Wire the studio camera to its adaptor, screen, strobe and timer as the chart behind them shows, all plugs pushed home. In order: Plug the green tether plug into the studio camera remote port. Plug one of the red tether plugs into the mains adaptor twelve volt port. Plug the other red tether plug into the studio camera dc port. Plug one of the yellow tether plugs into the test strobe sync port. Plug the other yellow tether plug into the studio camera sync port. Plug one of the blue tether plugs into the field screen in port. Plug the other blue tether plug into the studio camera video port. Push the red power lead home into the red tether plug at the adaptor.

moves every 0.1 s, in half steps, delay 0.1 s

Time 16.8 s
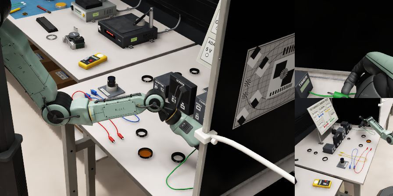C533 R567750563555576535555499416000t522542628i525566631m508554576r486551567e431724565

R466502596502498499500
R467522591497498505500t501509496i502491496
R472538586495496510500
R481556575492496515500
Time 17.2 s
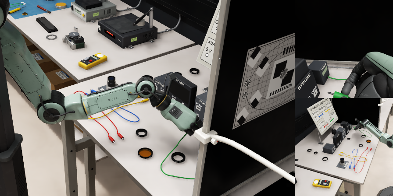C533 R559750583555575536556499417000t523542628i525566631m508554576r486551567e425727571

R493568561488498516500
R506568546489498518500t501508496i501493496
R517558537490498516500t501507497
R521538527491498513500t501508496
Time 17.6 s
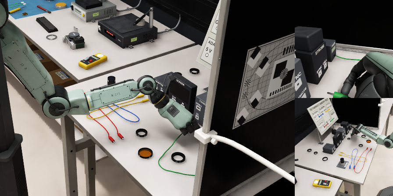C533 R557765597545584530557499418000t523542629i526566631m508554576r486551567e429724577

R516520518494500508500t501509496i501492495
R509506510497500505500
Rt501508496i501493496
R500498500t500505498i500495498
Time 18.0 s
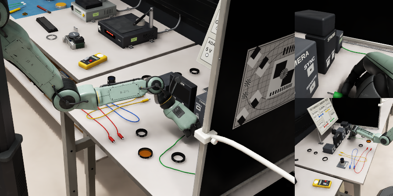C533 R560771601539588526558499418000t523542629i525566631m508554576r486551567e436720581

Ri500496498
hold
Rt501505498m500500501r500500501
R505500503
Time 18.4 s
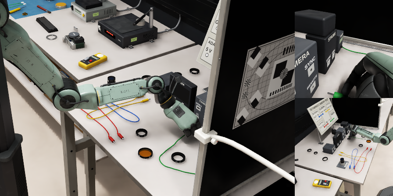C533 R560771601539588527558499418000t522542629i525566631m508554576r486551567e436720581

R511498507
R519498513502500499500
R524498518
R521498515
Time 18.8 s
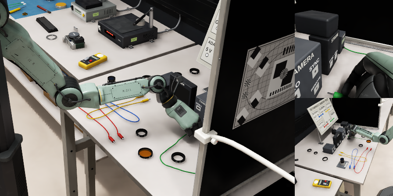C533 R563771603539588527558500418000t522542629i525566631m508554577r486551568e438718582

R514498511
R511498509
R509498508
R506500507
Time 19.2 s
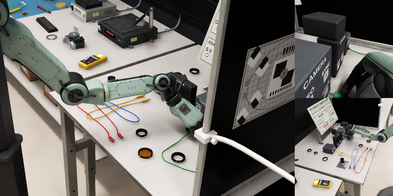C533 R567770606539588527558500418000t522542629i525566631m508554577r486551568e443715584

R506500505
hold
Ri501495497
Rt501506497
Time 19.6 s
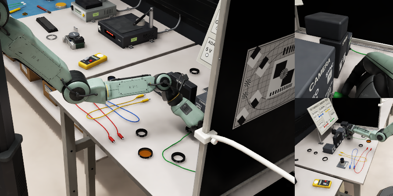C533 R568770606539588527558500418000t522542629i525566631m508554577r486551568e444714585

Rt501507497i501494497m500500499r500500499
Rt502509496i502492496
R503500503500502500500t503515492i503486492m500500501r500500501
R504498505500506500500t503522488i504480487r500500501
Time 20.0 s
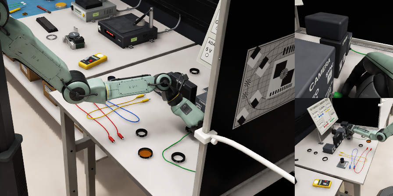C533 R568770607539588527558500418000t522542629i525566631m508554576r486551568e444714585

R507496508499508498500m500500501
R511496509499510498500t504523487i505479486m500500499r500500499
R514496511t504522487
R514496511500504500500
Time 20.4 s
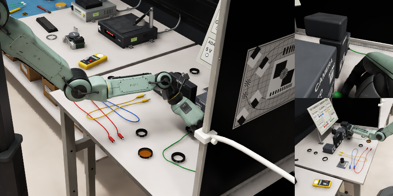C533 R568770608541588525553500415000t522543629i525566632m508554577r486551568e446712587

R516496512
R521496513
R521496513
R519496513
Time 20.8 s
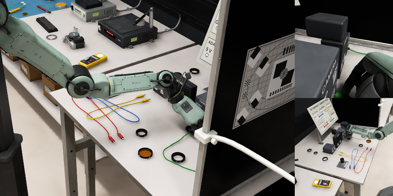C533 R569770608541588524551500414000t520543628i525566632m508554576r486551568e448709588

hold
hold
R506498505t503513494i503486492
R499502498500500500500t501502499i501497499
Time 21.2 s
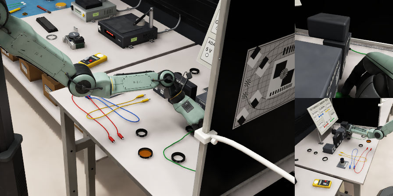C533 R570770609541588524551500414000t520543628i525566632m508554576r486551568e449708589

R498502499t500499500i500501500
hold
Rt500499500i500501500
Rt500498500i500501500
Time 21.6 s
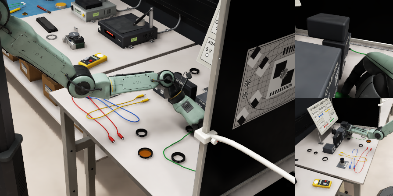C533 R570770609541588524552500414000t520542628i524568632m508554576r486551568e448709588

R500502500t500495500i500504500
Rt501494500i499507499m500499505r500498505
Rt502497500i499507498m500500507r500499506
Ri499503499m500500507r500499506
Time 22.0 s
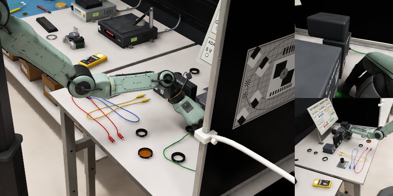C533 R570771609541588524552500414005t520538628i524572632m508553577r487551569e448709588

R500496500t501502501i500499500m500500507r500499507
R500484500t501502500m500499506e500484500
R500468500m500500503r500499504e500466500
R500456500m500500502e500458500
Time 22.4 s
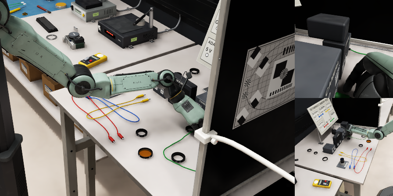C533 R570769609541588524552500414006t522538629i524574631m508553587r487549578e448708588

R498456499m500500502r500500501e500460500
R498462499e500460500
R500478500e500470500
hold
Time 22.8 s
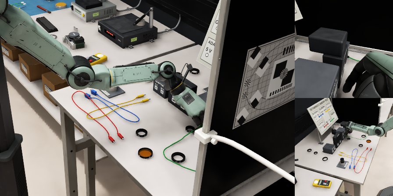C533 R570760609541588524551500414005t522539628i524574631m508552589r487548579e448699588

hold
hold
hold
hold
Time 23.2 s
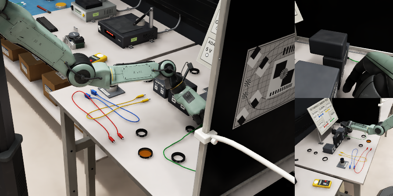C533 R570759609541588524552500414005t522539628i524574631m508552589r487549579e448698588

R495494497t500496500i500503499
R489486493t500493501i499507500
R476472484503504495500i499506500
R464456477504508493500t500496500
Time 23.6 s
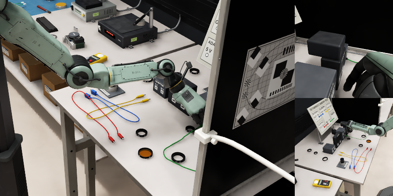C533 R568757608541588524551500414012t522535629i523579631m508552590r487549580e447699588

R449452476505510490500
R441452478506512486500
R428460484506514486500
R412466491508516485500
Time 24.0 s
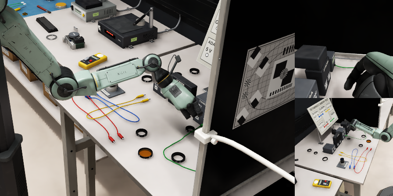C533 R557746602551582524544499410015t522532628i523580631m508552590r487549580e434709583

R399476497507518483500
R392486501506518484500
R390494504502518487500
R391500506503518489500
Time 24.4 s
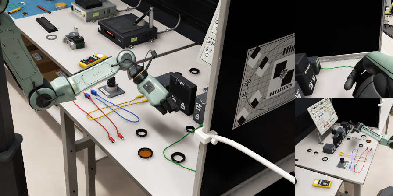C533 R535741602563575521532500405015t522532628i523580631m508552590r487549580e414718579

R394502507502518493500
R393504505501518496500
R393506505501518498500
R391510506502518499500
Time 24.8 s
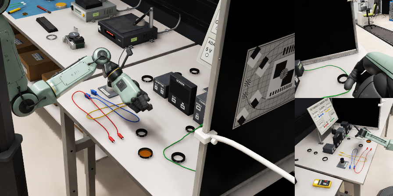C533 R511741602570571513518499402015t522532628i523580631m508552590r487549580e398722573

R395518506501518502500
R399528505499518504500
R411544504498518507500
R426560504498518509500
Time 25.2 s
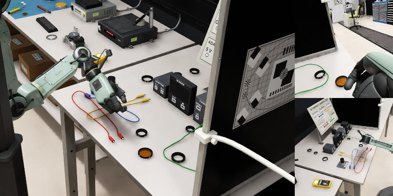C533 R486748603570572502503500400015t522532628i523580631m508552590r487549580e388723567

R446566502501518510500
R468566497501516510500
R486556496500512508500
R501536496500506506500
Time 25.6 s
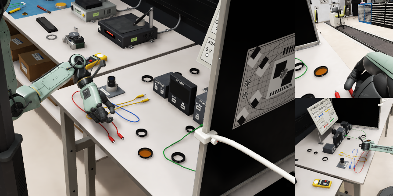C533 R477761602565575494491500400015t522532628i523580631m508552590r487549580e388723567

R505516496501502504500
hold
R500500500
hold
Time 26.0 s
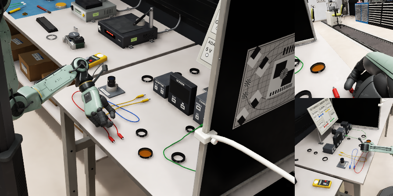C533 R478764601564576494491500400015t522532628i523580631m508552590r487549580e388723568

hold
R507506494501504504500
R516512485501510510500
R526520475503514516500
R534528469504518520500
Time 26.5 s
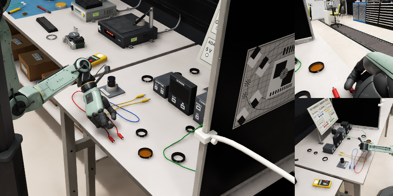C533 R480766599560580491486500401015t522532628i523580631m508552590r487549580e391723571

R531530470503518518500
R522528477502514514500
R511526488
R503524495501502502500
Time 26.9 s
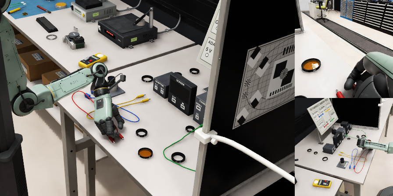C533 R486773593548587487474500403015t522532628i523580631m508552590r487549580e398722575

R498518501
R500512500
R500510500
hold
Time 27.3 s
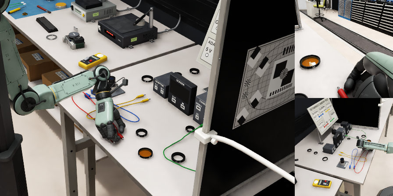C533 R486775593548587487474500403015t522532628i523580631m508552589r487549580e398722575

Ri500501500
Rm500500501
hold
Rt500502500i500498500
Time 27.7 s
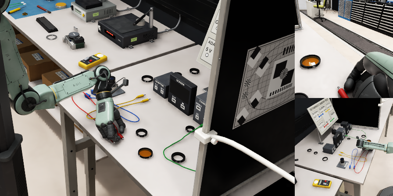C533 R486775593547587486474499403015t522532628i523580630m508552589r487549580e399722575

Rt500505500i500495500
hold
Ri501495500
Ri501495500
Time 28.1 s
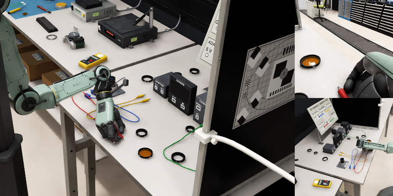C533 R486776593547587486474499403008t522536628i523576631m508552589r487549580e399722575

Rt500501500i501495500
Rt500502500i500495500
Rt500503500i500495500
Rt500503500i500495500
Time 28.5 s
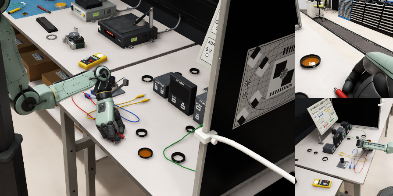C533 R486776593547587487474499403004t522538629i524571631m508552589r487549580e399722575

Rt500504500i501495500
Rt500500499i500499499m500501501
Rt501503498i501496497m500501499r500500498
Rt501506497i501494496m500500496r500500496
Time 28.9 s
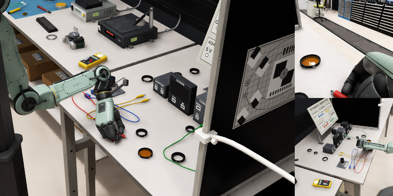C533 R486776593548587487474499403001t522540629i525567631m508552589r487549580e398722575

Rt500503499i500497499
Rt500504499i500497499m500500496r500500496
Rm500500496
Rt500505498i501496498r500501497
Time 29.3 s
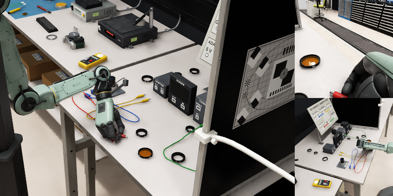C533 R486776593548587487474499403000t523540628i525566630m508552585r487549575e398722575

Rt500506498m501500496
Rt500507497i501495498r500501498
Rt500508497i501494498m500500497r500501498
hold
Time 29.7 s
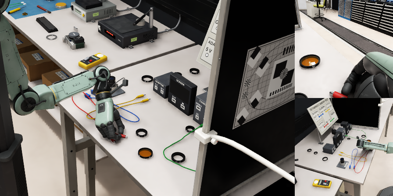C533 R486776593548587487474500403000t523541628i525566630m508553581r487550572e398722575

Rt501509497i501493497m500500497r500501498
hold
Rt501509496i501492496m500501497r500501497
hold
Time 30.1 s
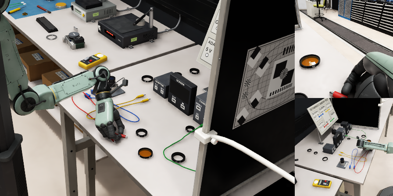C533 R486776593548587487474500403000t523541628i525566630m508553578r486551570e398722575

hold
R501500502
R501490502
R503470503498494494500
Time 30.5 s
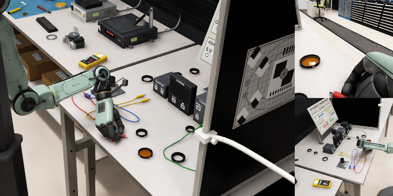C533 R486776593548587487474500403000t523541628i525566631m508554576r486552568e398722575

R508450506497488490500t500506497i501495497m500500499
R515436514498482486500t500505498i501495498
R526430525498474480500t500504498i501496498
R542440542497470478500t501505498i501495498
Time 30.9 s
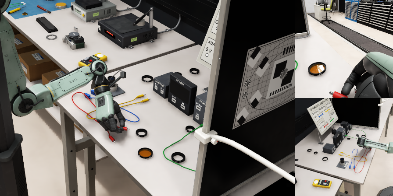C533 R488765595554583490482500402000t523541628i525566631m508554576r486552568e396722573

R553454557498468480500t501506497i501494497
R560468568499468484500t501507497
R560480576500468485500t501508496i501493496
R558488581502468491500t501509496i502492496
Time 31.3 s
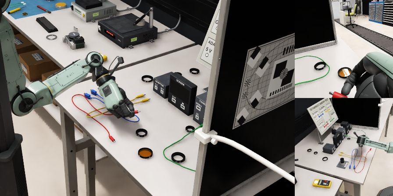C533 R500754607566575504506500400000t523541629i525566631m508554575r486552567e396722575

R555496584501468498500
R549504586501466502500
R542512590500466506500i501492495
R527524590497466511500
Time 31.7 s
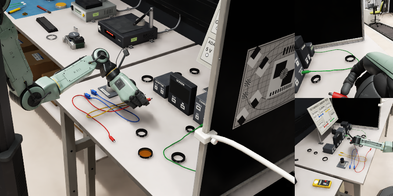C533 R512753626565573520530499405000t523541629i526566631m508554575r486552567e402720582

R514534588494466516500
R503544585491466519500
R499548580489468520500
R504546568487472521500
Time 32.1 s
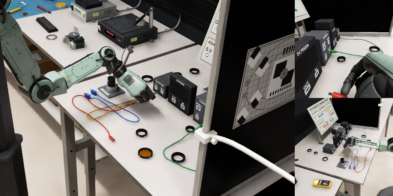C533 R515762648547582531555500416000t522541629i526566631m508554575r486552567e410716592

R512538553489476518500
R515524535493484511500
R513512517496490507500
R508504506
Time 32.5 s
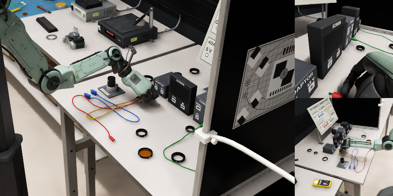C533 R516770658535589530566500425000t522541629i526566631m508554575r486552567e416713597

Rt501507497i500493496
Rt501505498i500496497
Rt501504498i500497498
Rm500500501
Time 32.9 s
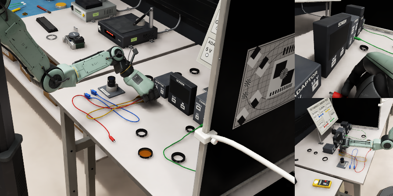C533 R517770659532590530568501426000t523541629i525566631m508554575r486552567e417712598

R501500502
R506498507501502498500r500500501
R512498513501504498500
R520498517501504498500
